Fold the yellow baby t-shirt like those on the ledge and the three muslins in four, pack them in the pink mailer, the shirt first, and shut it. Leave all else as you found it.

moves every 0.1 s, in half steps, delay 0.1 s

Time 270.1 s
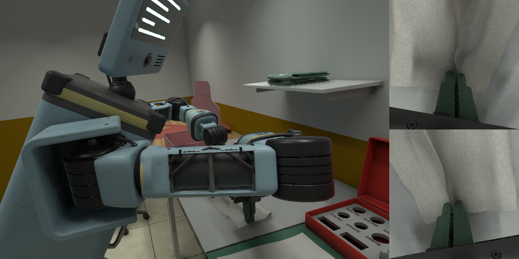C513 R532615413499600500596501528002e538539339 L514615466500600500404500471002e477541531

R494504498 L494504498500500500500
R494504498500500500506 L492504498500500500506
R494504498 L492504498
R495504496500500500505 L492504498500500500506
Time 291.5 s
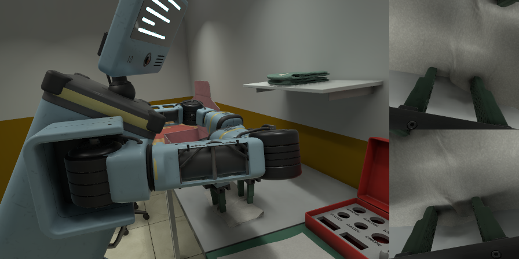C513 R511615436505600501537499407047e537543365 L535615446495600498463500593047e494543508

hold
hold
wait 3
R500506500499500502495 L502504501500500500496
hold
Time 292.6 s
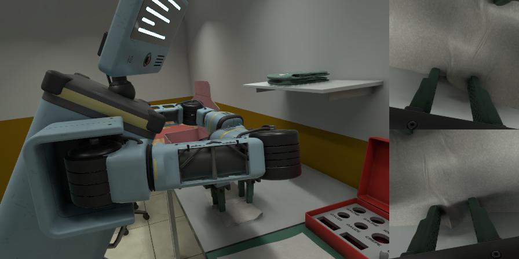C513 R511615436504600500537499407035e537543366 L536615446495600499463499593035e494543507

hold
hold
R500506500500502500496 L500504500500500500495
hold
hold
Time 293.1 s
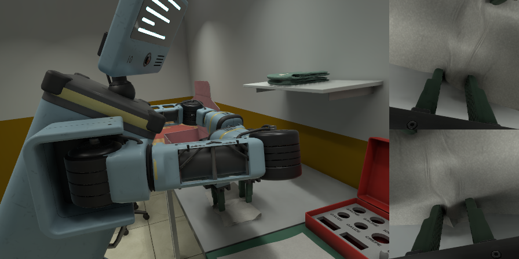C513 R511615436505600501537499407031e537543365 L535615446496600499463500593030e494543507

hold
R498506499502500501495 L500504500498500499497
hold
hold
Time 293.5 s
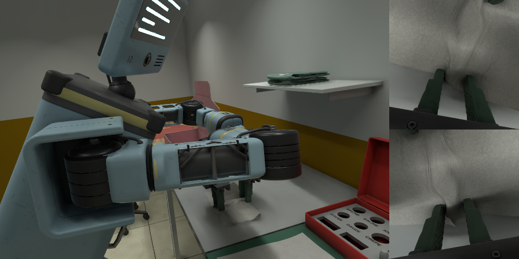C513 R511615436505600501536499407026e537543365 L535615446496600498463500593027e494543508

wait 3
R500508500500500500496 L500504500499498502495
R500506500500500500490 L498504499499498502490
R500506500499500502496 L496504499500500500500
R500506500499500502503 L496504499
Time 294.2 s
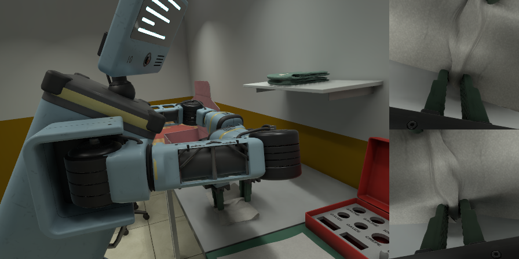C513 R511615436505600501536499407017e537543365 L535615445495600498463500593018e494543507

hold
hold
R501506498500500500494 L498504499500500500497
hold
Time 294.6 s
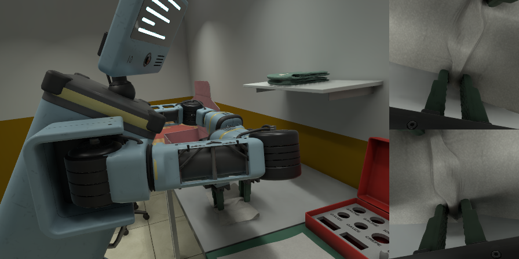C513 R511615436504600501536499407020e537543366 L535615445495600499463500593018e494543508

hold
hold
R501506498500500500496 L499504502500500500496
hold
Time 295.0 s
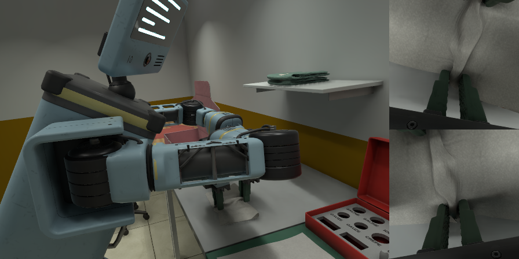C513 R511615436505600501537499407011e537543366 L535615445496600499463500593011e494543508

hold
R500506500500500500494 L500504500499500502494
R500506500500500500494 L500504500499500502494
hold
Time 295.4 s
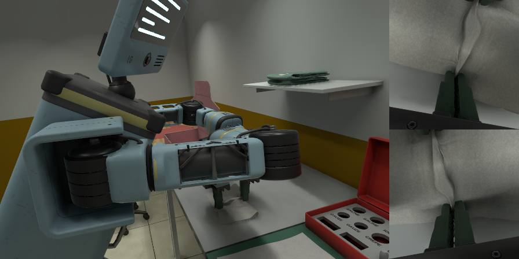C513 R511615436505600501537499407004e537543365 L535615445495600499463499593003e494543508

hold
hold
R501506498500500500490
hold
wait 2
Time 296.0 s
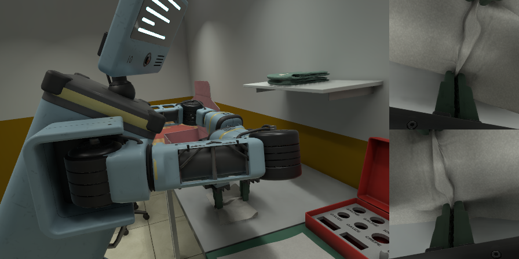C513 R511615436505600501536499407003e537543365 L535615445495600499463499593003e494543507

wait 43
R501498498 L502498501
R501490498501500502500e501488496 L502492501
R500482500 L502482501
R498476499500498500500 L499476502501498498500
R500474500 L498474501
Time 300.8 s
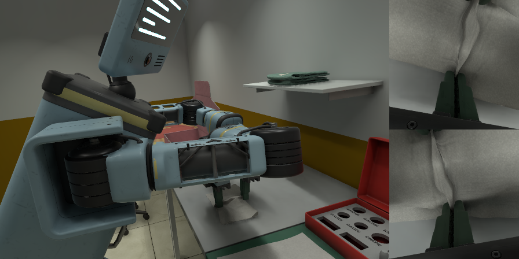C513 R511613436504600502536500407003e537541365 L535613445495600499463499593003e494542508

R501470498500496500500 L499472502500498500500
R501468498 L499468502500496500500
R501466498500496500500 L499466502500496500500
R501464498500494500500 L499464502500496500500e500474500
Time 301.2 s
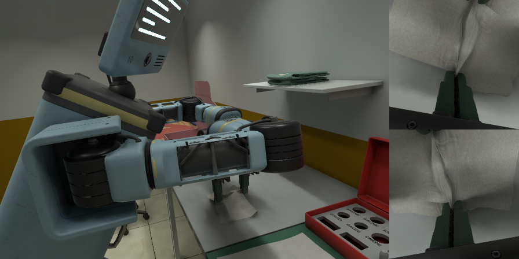C513 R511607436504600502539500408003e537538364 L535607446496600499461499592003e493539509

R501462496500494500500 L499462502500494500500
R501460496500492500500 L498460501500492500500
R503456497500490500500 L496458505500490500500
R503454497500484500500e497468495 L497454510500484500500
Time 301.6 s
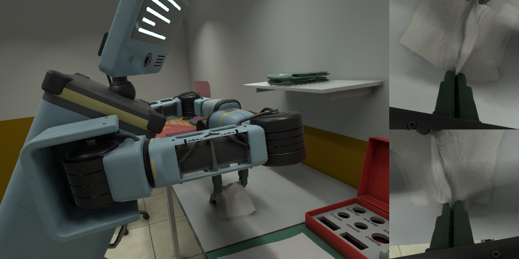C513 R511598435505600502543500410003e537534362 L534599446496600498457500590003e492534510

R504452499498478499500 L496452515498478501500
R506452500499472498500 L493450519498472501500
R508452500499468498500 L492452523498468499500
R508452500499468498500 L491452525496468499500
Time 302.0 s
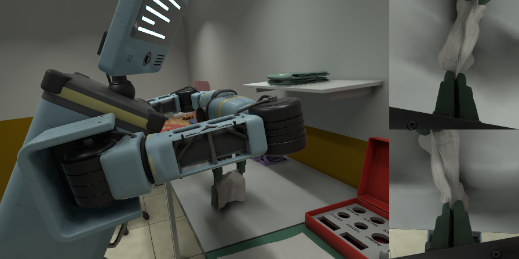C513 R512588435505600502556499417003e537527361 L533588449496600496443501582003e490529513

R510452503499468496500 L489454526496466499500
R510456509498466493500 L488454528495466496500e470472533
R511458513498466493500 L487458532495468496500
R509460519496468493500 L485460537493466494500
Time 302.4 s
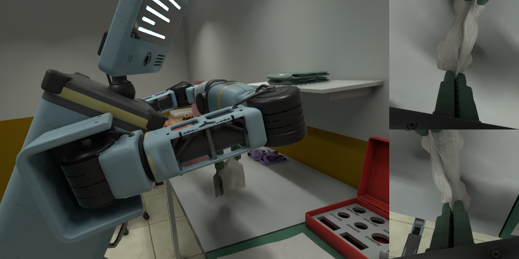C513 R514578435508600502575496434003e536522361 L531578454499600493424504565003e484523520

R510462524495468488500e488470528 L486462542492466492500
R510466530496468486500e485466531 L486466544491466489500
R512466532496468486500 L485466546493466488500
R512468532496468486500 L484470543493466488500
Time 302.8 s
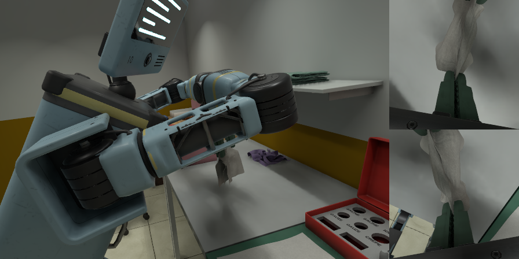C513 R516570440515599502588488454003e534516366 L528570463508599487411513544003e474520530

R512472532498468485500 L484470541493466488500
R512476530498470485500 L486474536496468486500e449488534
R515476527497472487500 L489476532497468487500e456484525
R514478525499472487500 L489480530499470487500
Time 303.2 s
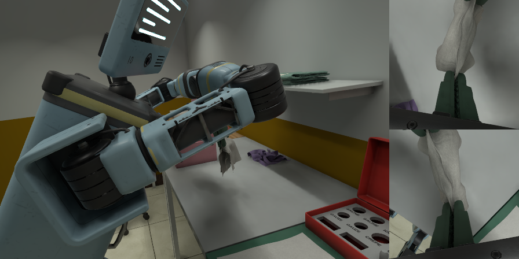C513 R519563447524597504594477476003e531512372 L525563472521597486405523520003e463519538

R514482525499474487500 L491482526499472487500
R513482522499476487500 L491482525499474487500
R513484522501476488500 L492484523499474489500
R513486520501478488500 L492486521501476490500
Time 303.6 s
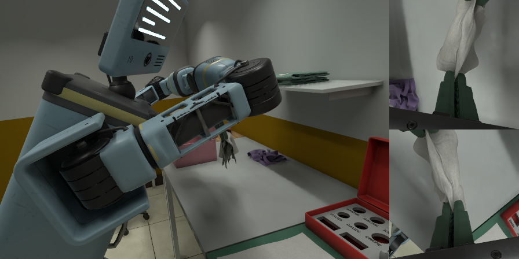C513 R522559453532594508595468495003e529510375 L522559478533594491405533499003e455517542

R513488520501480488500 L493486519501478490500
R512488518501480490500 L493488517501478490500
R510490517503482490500 L494490515503480490500
R510492515503484490500 L494492513503482490500
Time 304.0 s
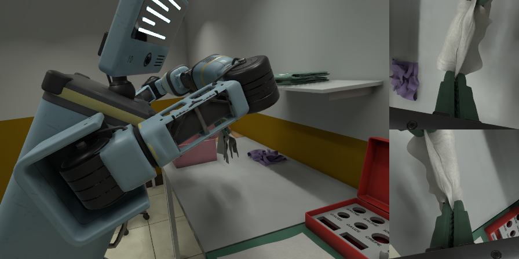C513 R525556457538592514591461510003e528509376 L521556482541591497410540483003e451516544

R509492513502486492500 L497494512502484492500
R509494513502488494500 L497494512502486494500
R507496510502490494500 L497496510502490494500
R505498505501494496500 L499498504501494496500
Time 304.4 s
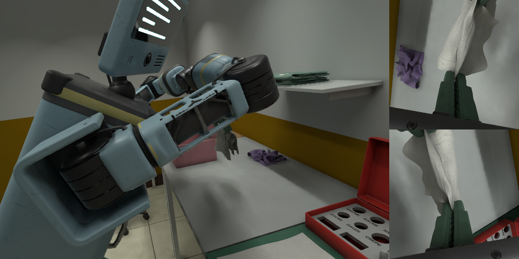C513 R527554460541589520588455519003e528509376 L520554484546589504415545473003e449516545

hold
R500500500
hold
hold
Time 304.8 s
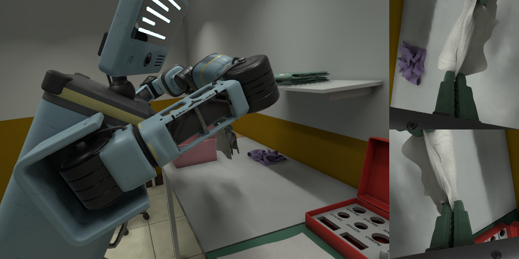C513 R527554461542588522586454521003e528509376 L520554485547588506417547470003e449515545

hold
hold
hold
hold
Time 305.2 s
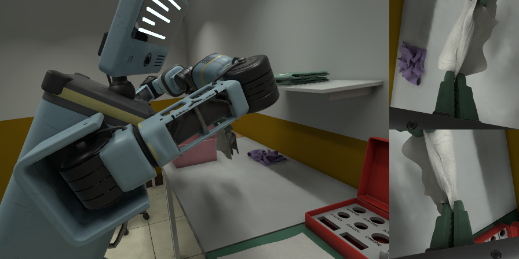C513 R527554461542588521586454521003e528509376 L520554485547588506417547471003e449515545

hold
hold
hold
hold
